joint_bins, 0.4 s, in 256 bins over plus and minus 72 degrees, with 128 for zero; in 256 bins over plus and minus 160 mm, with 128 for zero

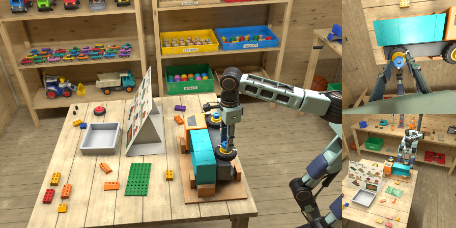R joints -41 74 -94 65 77 100 146, 637 83 207, 0 0 -100, 15 -99 0, 45. Torso joints 375. Base. Camera 901 1006 1015, -5 -82 -57, -99 9 -5

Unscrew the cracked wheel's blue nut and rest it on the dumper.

128 128 128 128 128 128 128 9 128 128 128 128
